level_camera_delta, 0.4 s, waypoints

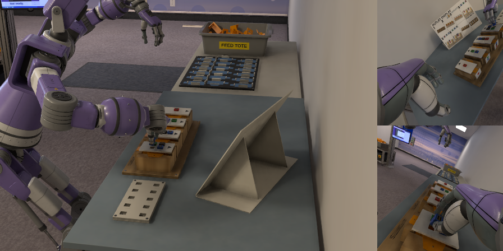R -126 727 1595, -15 93 34, 21 -31 93, 13, tips 15 34 124, 24 62 125, 7 62 125, -10 43 56. L -164 526 2180, 0 100 0, -81 0 59, 48, tips 15 -15 125, 24 -78 125, 6 -79 125, -10 -40 67. Base. Camera 843, 0 39 92, 100 0 0

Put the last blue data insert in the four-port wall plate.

R500509499512504489488t500509497i499496499m499495499r500500500 L500500500500500500501t500500500i500500500r500500500
